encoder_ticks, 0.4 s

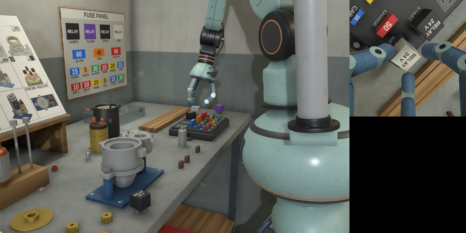R joints 46 30 118 35 39 -91, 312 -244 78, 11 27 -96, 95 25 18, 37, tips 0 -26 146, 23 14 147, -23 14 146. Torso joints 282. Base. Camera -97 827 329, 41 -88 -26, -91 -42 0
2566,2392,3388,2442,2489,1014,37,0,-26,146,23,14,147,-23,14,146,282,0,0,2048

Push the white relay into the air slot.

2498,2341,3427,2289,2394,1208,38,0,-26,146,23,14,147,-23,14,146,282,0,0,2048
